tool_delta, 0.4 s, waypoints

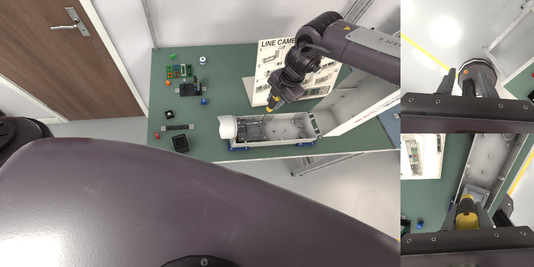R 280 554 375, 0 100 0, 48 0 -88, 31. L -485 546 175, 0 100 -1, 76 0 64, 44. Base. Head 20 66. Camera 1600, 0 91 41, 100 0 0

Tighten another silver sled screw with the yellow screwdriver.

R501498503500501606469 L500500500 B500500500
